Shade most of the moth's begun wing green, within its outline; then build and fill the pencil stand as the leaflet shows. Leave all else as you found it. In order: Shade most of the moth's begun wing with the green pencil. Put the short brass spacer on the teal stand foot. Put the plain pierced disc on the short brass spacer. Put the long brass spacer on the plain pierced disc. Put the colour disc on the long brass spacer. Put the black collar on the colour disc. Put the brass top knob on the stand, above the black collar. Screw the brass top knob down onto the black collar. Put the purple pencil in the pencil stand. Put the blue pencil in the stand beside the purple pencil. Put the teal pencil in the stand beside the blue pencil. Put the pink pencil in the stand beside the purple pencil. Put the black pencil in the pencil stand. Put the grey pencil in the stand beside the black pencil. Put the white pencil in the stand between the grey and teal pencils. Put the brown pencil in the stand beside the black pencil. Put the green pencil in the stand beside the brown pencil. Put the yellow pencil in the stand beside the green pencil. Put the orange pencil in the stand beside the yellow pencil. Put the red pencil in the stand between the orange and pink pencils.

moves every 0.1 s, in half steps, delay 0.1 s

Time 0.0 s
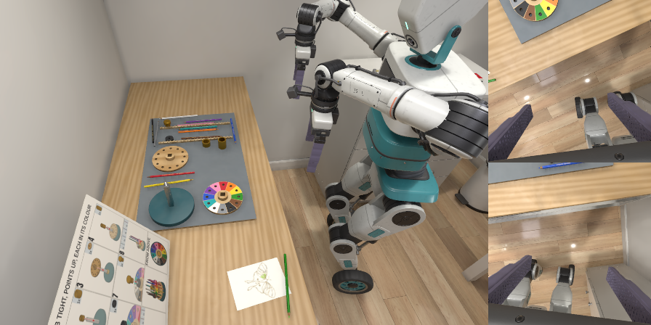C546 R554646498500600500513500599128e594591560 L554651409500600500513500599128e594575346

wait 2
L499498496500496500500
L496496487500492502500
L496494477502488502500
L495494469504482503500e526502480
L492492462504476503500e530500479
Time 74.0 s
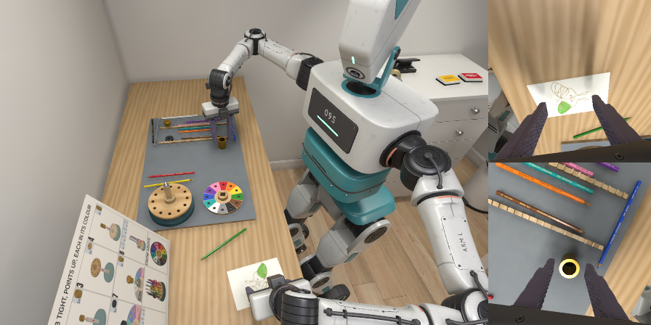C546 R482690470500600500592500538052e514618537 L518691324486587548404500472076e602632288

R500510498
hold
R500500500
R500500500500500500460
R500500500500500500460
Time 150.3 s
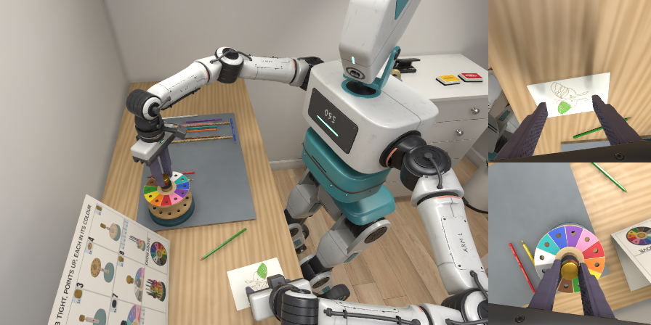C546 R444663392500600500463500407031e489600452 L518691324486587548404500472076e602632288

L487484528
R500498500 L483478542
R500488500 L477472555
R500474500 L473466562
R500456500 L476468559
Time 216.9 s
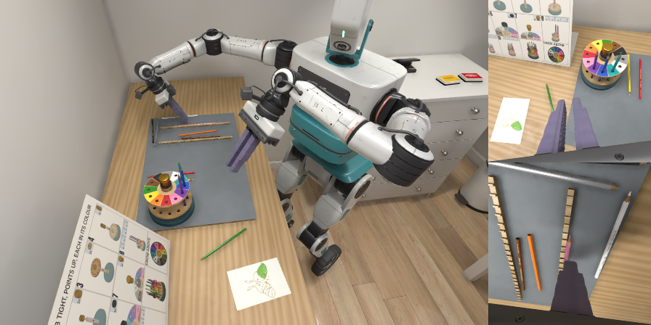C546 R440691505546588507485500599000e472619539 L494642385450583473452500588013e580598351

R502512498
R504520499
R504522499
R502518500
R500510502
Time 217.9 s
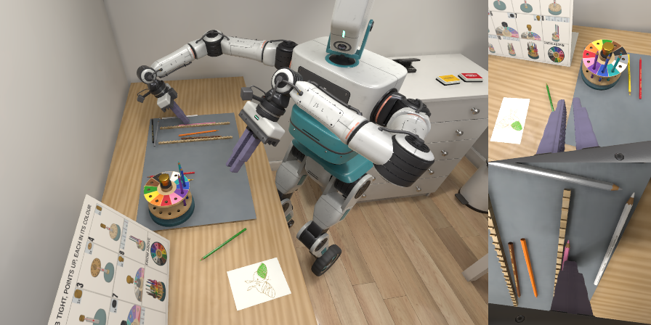C546 R441695506546588507485500599000e472621540 L494642385450583473452500588013e581598351

R502494490
R502500490
R501506494
R500508498
R499506504
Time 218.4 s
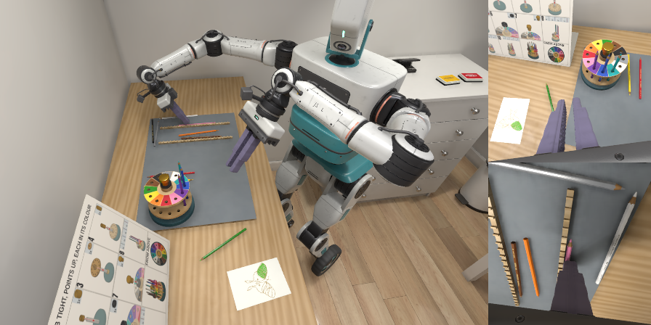C546 R441695505546588507485500599000e472621540 L494642385450583473452500588013e580598351

R498504510
R497504518
R496504522
R497504518
R498498510
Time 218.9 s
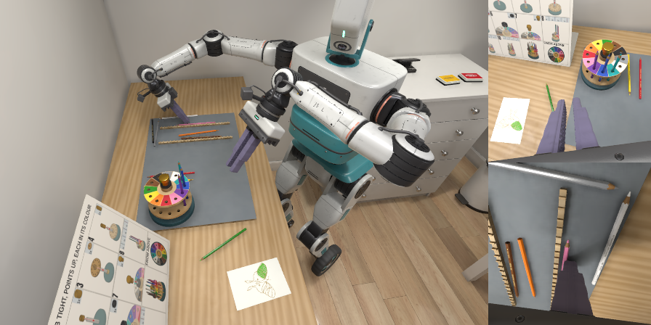C546 R441696507546588507485500599000e472621541 L494642385450583473452500588013e580598351

R500494500
R502492490
R503498484
R500504486
R499508494
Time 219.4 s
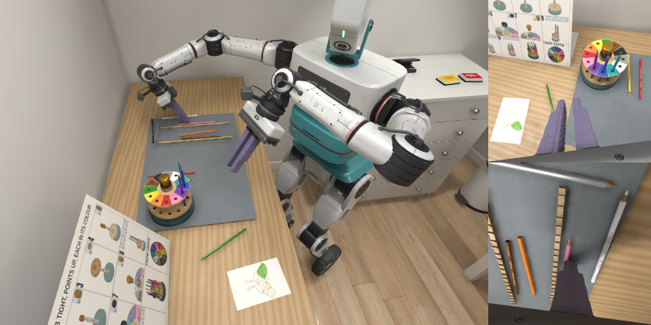C546 R441695507546588507485500599000e472621541 L494642385450583473452500588013e580598351

R499508504
R500504510
R499504518
R498506522
R499504516
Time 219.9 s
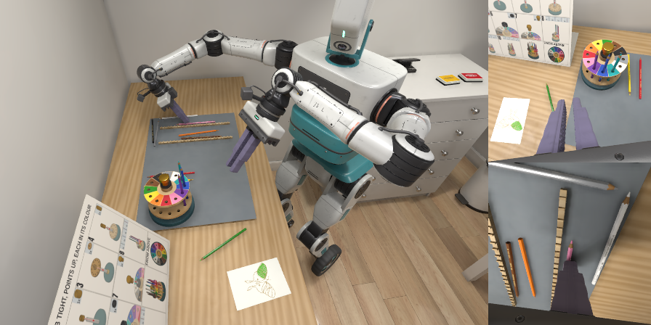C546 R440695508546588507485500599000e472621541 L494642385450583473452500588013e580598351

R498500514
R495494505
R490486498502500500519
R485482491
R482486489500500500500
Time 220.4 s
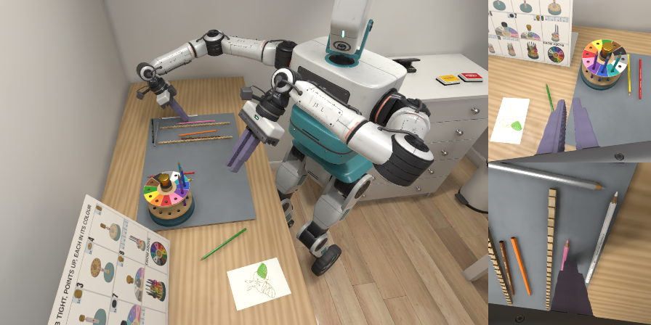C546 R439694510546588507485500599000e472621541 L494642385450583473452500588013e580598351

R485492493
R492496497
hold
hold
hold
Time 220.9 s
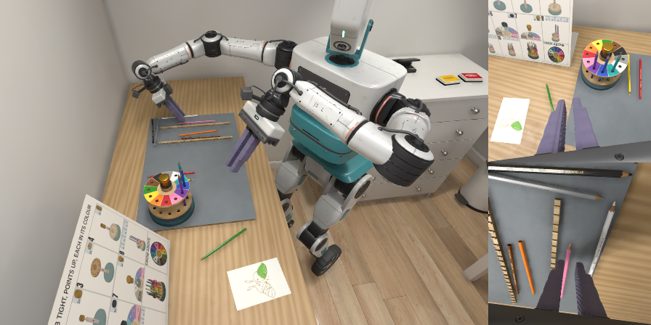C546 R436692508546588507485500599019e471620537 L494642385450583473452500588013e580598351

R500504500
R500510498
R503518496
R501524496
R500522498
R500516500
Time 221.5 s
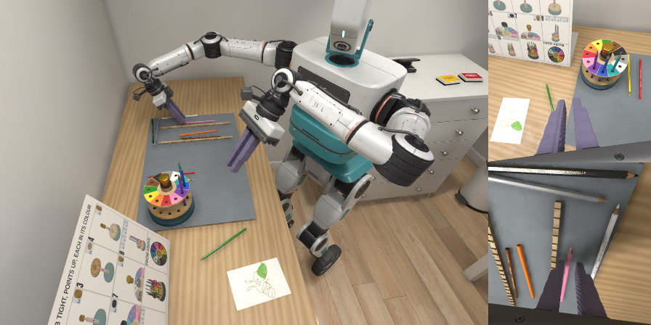C546 R436695507546588507485500599019e471622537 L494642385450583473452500588013e580598351

hold
R500502500
R500502500500500500481
hold
hold
hold
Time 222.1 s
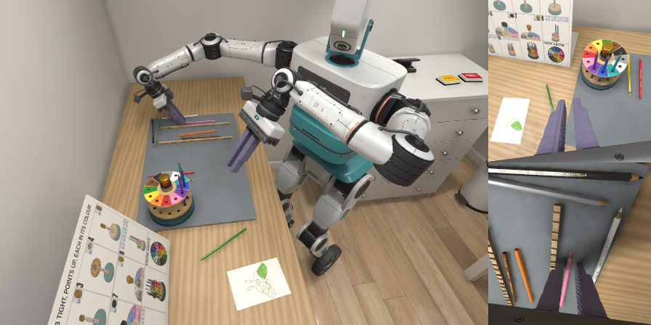C546 R436697507546588507485500599011e471622536 L494642385450583473452500588013e580598351

hold
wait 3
R500494502
R500486500
R501472494502506500500
R502464488504512499500
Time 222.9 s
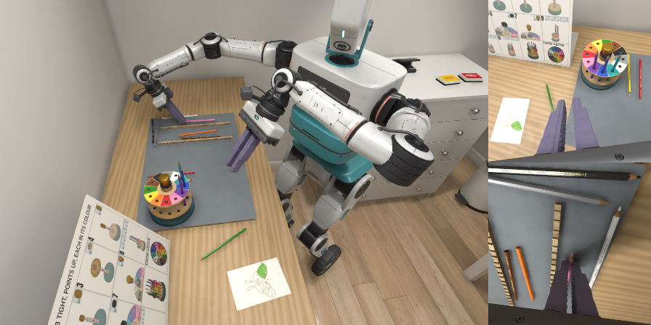C546 R436695507546588507486500599007e471622537 L494642385450583473452500588013e580598351

R504464478505518497500e495484491
R505466470507526497500
R506470464511532496500
R507474461511534496500
R507476461511536496500
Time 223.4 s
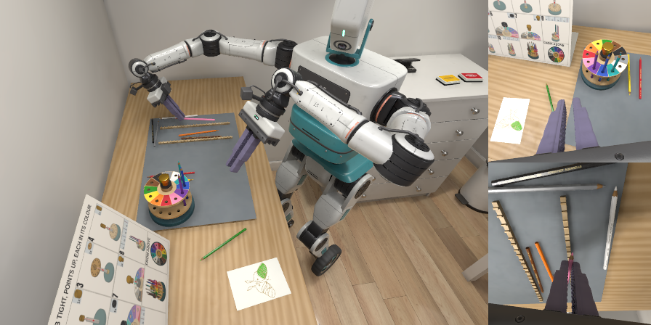C546 R437687501549587503506494600007e470619534 L494642385450583473452500588013e580598351

R507476461509536495500
R507476461511536498500
R505476460511536498500
R505476460509536495500
R505478460509536495500
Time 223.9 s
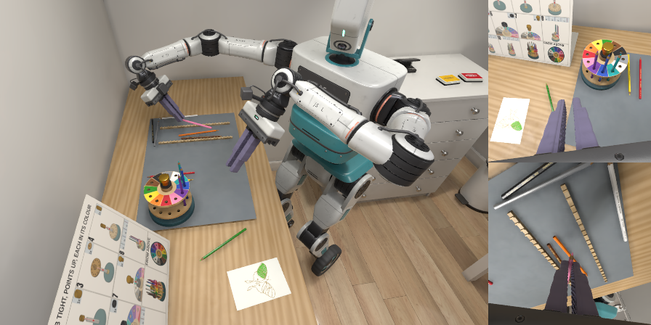C546 R439679489551586494541482589007e469617532 L494642385450583473452500588013e580598351

R505478460511536496500
R505478460511536498500
R505476460511536496500
R507476461511536494500e501484494
R507476461511536494500
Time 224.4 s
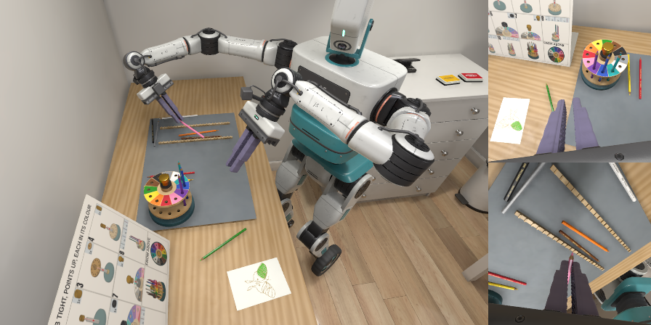C546 R440673478551585485568471568007e469615530 L494642385450583473452500588013e580598351

R505476460512534492500
R505476460510534489500
R507476461510534487500
R507476461510534487500
R507476461512534488500
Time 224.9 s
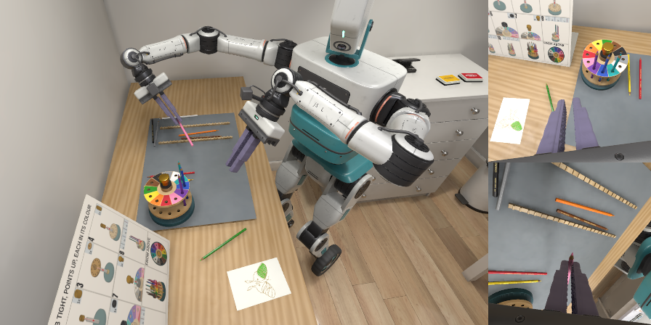C546 R442666467553582477582458539007e468612526 L494642385450583473452500588013e580598351

R505476460512534488500
R505476460510534487500
R505476460510534489500
R505476460512534490500
R505476460512534488500
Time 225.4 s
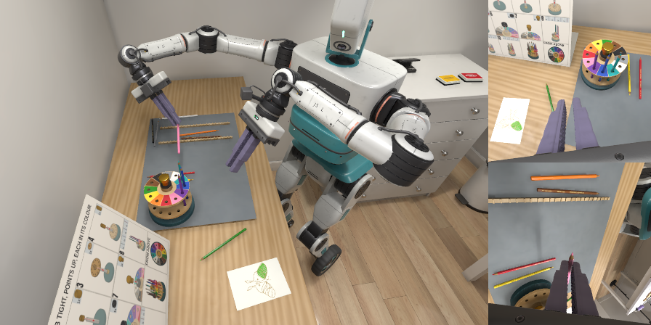C546 R443660456553579469584446506007e467610523 L494642385450583473452500588013e580598351

R505476460510534487500
R504476462510534487500
R505476460510532487500
R505476460511532486500
R505476460511532484500
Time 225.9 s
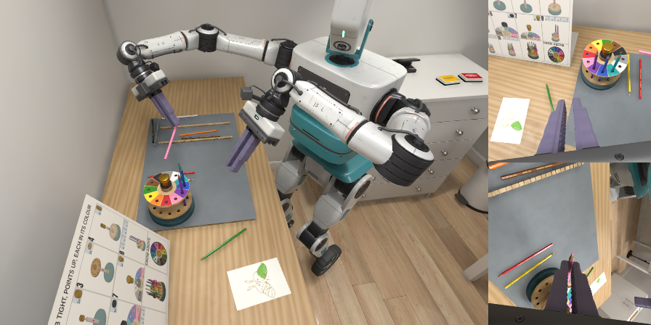C546 R445653445551576461574437474007e467608520 L494642385450583473452500588013e580598351

R504476462511532482500
R507476461511530480500
R507476461511530480500e499488480
R505476460511530480500e501484480
R504474462511530482500
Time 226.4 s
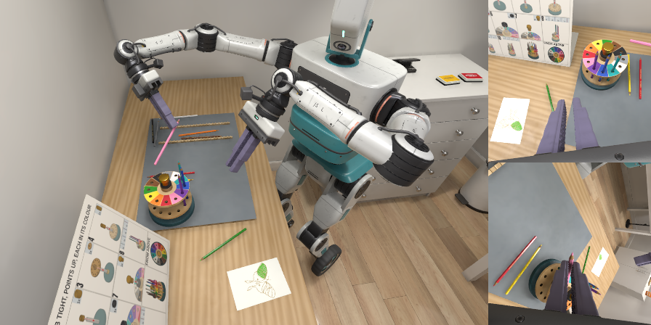C546 R446646434553572454550430448007e467606515 L494642385450583473452500588013e580598351

R504476462511530482500
R504474462510530479500
R505476460510530479500
R505476460510530479500
R505476460511530480500
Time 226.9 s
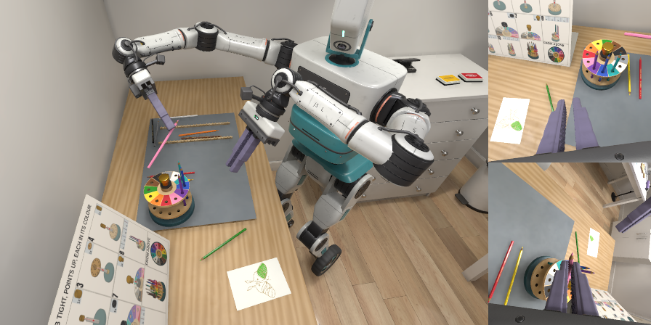C546 R448639424552567447519430431007e467603511 L494642385450583473452500588013e580598351

R505476460511530480500
R505476460511528480500
R504474462510528479500
R504476462510528477500
R504476462510526475500
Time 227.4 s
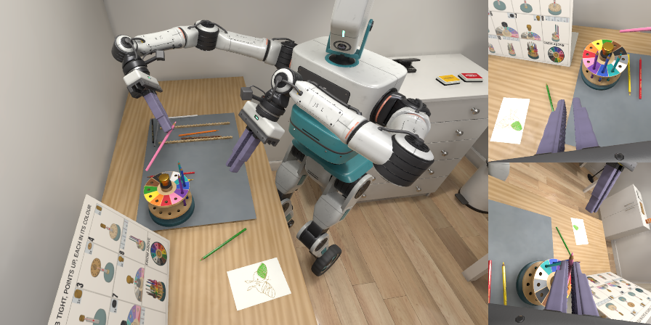C546 R449633413549563440485438423007e468600507 L494642385450583473452500588013e580598351

R505474460510524475500
R507474461511524473500
R504476462509526473500
R504476462509526473500
R505474460509524473500
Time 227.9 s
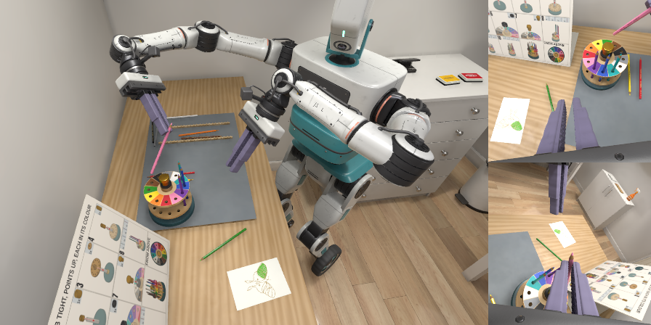C546 R450626402549557434452454425007e469599501 L494642385450583473452500588013e580598351

R505474460509524473500
R505474460511524473500
R504474462511524473500
R504476462509524473500
R502476462509524473500
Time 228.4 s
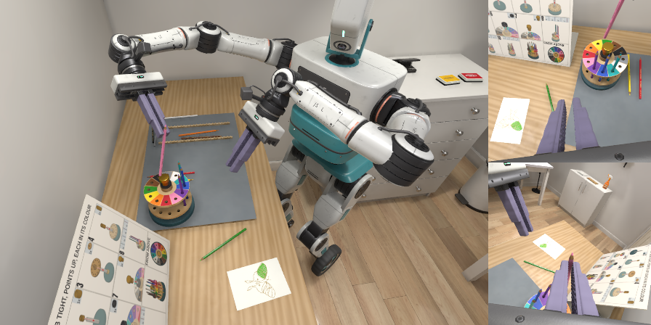C546 R451620393548552429429474434007e470597494 L494642385450583473452500588013e580598351

R502478464508522475500
R502486476505514485500
hold
R500500502500502500500
R500500502
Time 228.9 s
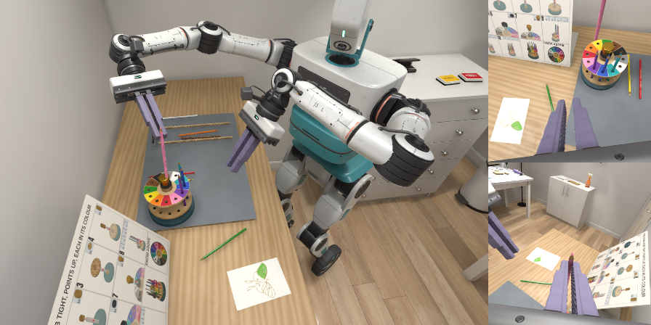C546 R452615385545548424417491445007e472596491 L494642385450583473452500588013e580598351

hold
R500500498
R502500490503506492500
R503502480507512485500
R503512482504510488500
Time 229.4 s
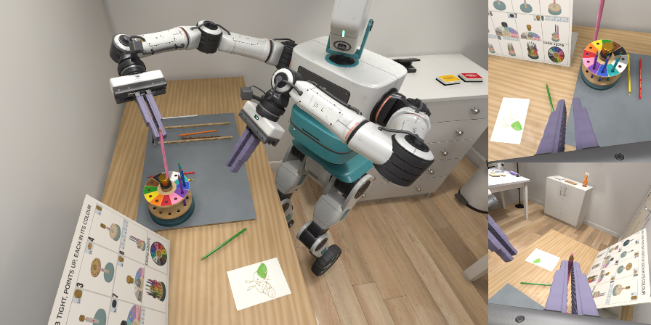C546 R452615384544547424415495448007e472596491 L494642385450583473452500588013e580598351

R500524490501506494500
R498534498
R500538500
R500538500e495508505
R500540500502500500500
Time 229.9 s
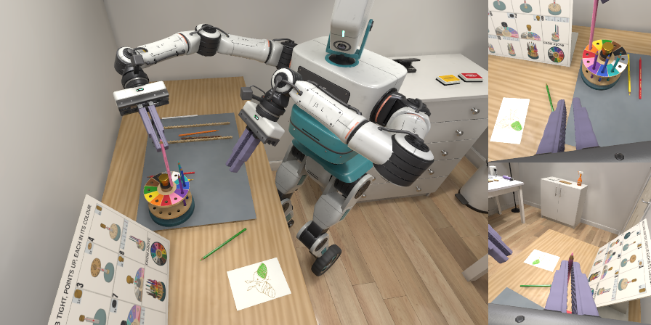C546 R452623382543546423413500451007e470599492 L494642385450583473452500588013e580598351

R500540500
R500542500
R500536500
R500530500
R500520500
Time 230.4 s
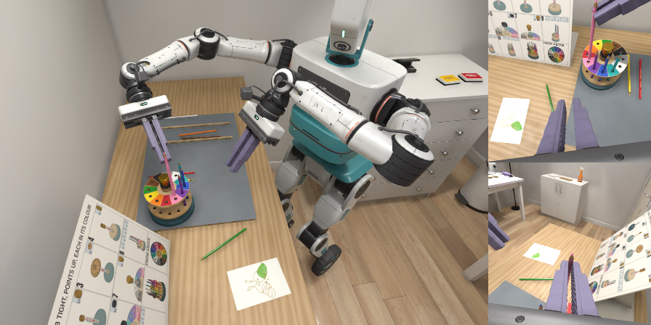C546 R452633382543547423413500451007e469602494 L494642385450583473452500588013e580598351

R500512502
R500506502
hold
hold
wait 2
R500502498498500500500
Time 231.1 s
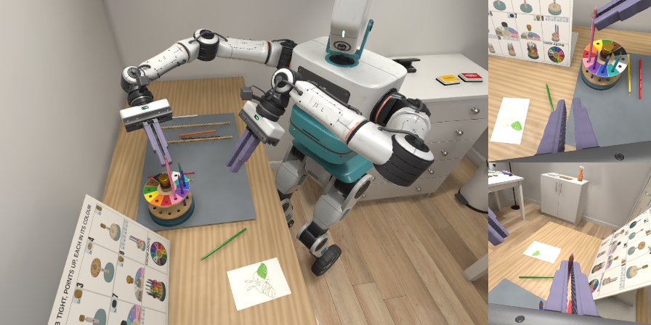C546 R452636382543547423413500452007e469604494 L494642385450583473452500588013e580598351

hold
R500504500498500498500
R500502500498500498500
R500504500498500500500
R500508500
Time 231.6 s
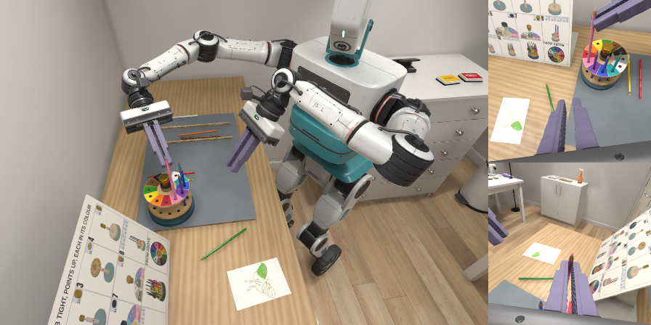C546 R452637382543545422412500452007e469605494 L494642385450583473452500588013e580598351

R500510500
R500508500
R500506500
R500504500
hold
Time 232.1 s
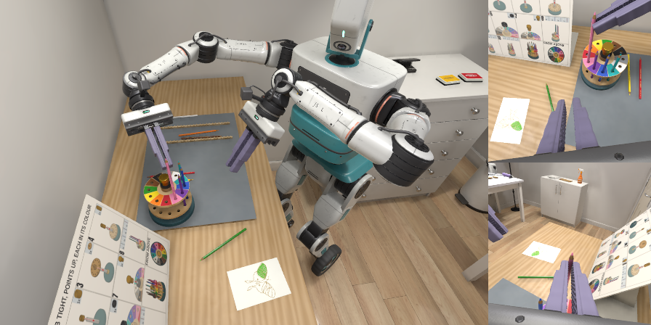C546 R452639382543545422413500452007e468606495 L494642385450583473452500588013e580598351

hold
hold
R500508500
R500518500
R500534500
R500544500
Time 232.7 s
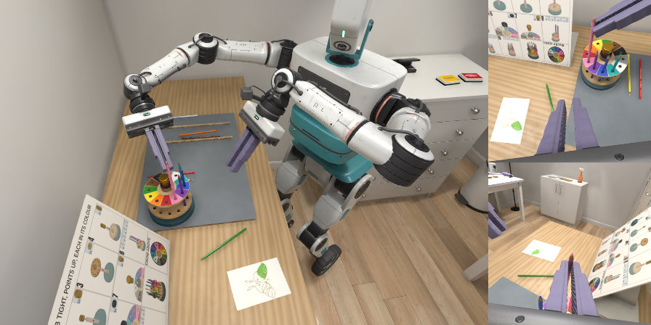C546 R452641382543545422413500452007e468607495 L494642385450583473452500588013e580598351

R500548500
R500544500
R500534500
R500524500
R500514500
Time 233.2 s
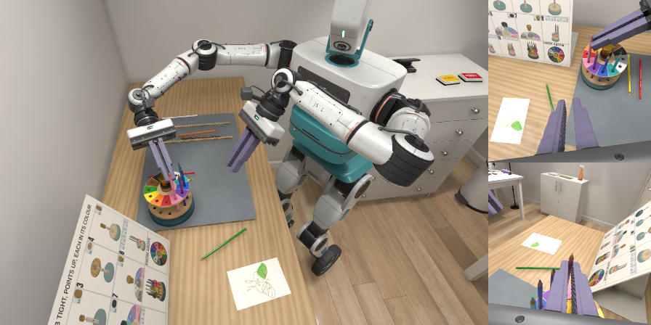C546 R452652382543545422413500452007e467613495 L494642385450583473452500588013e580598351

R500508500
hold
R500502500
hold
hold
R500504500
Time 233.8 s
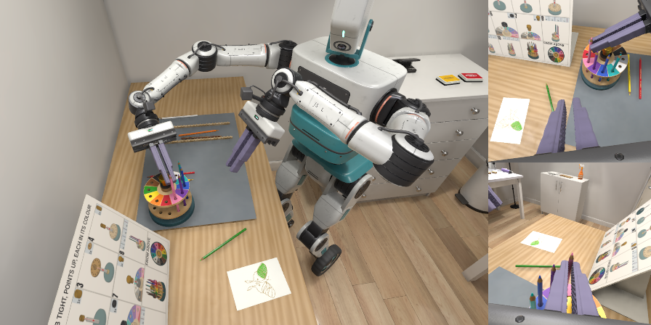C546 R452654382543545422413500452007e467614495 L494642385450583473452500588013e580598351

R500512500
R500520500
R500524500
R500520500
R500512500
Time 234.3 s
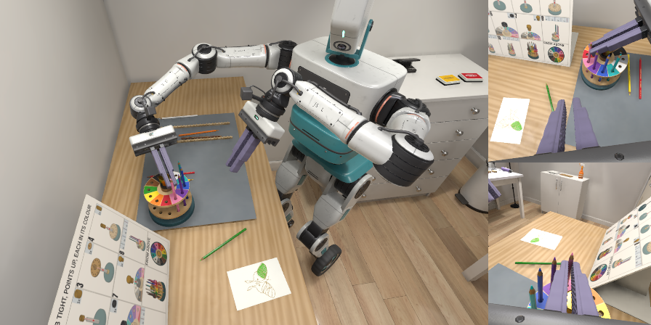C546 R452659382543545422413500451007e467616494 L494642385450583473452500588013e580598351

R500506500
R500504500500500500510
R498504500500500500506
hold
hold
hold
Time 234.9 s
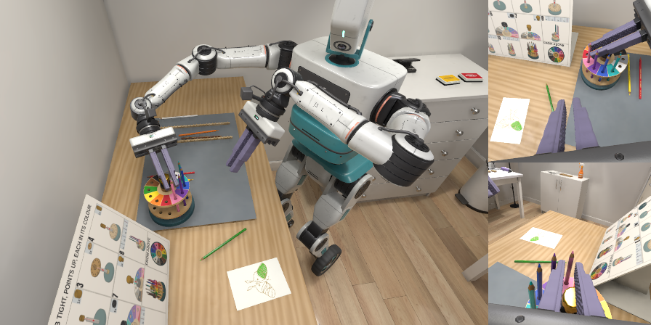C546 R452660382543545422412500452017e467617494 L494642385450583473452500588013e580598351

hold
hold
hold
hold
R499496504
R494492511
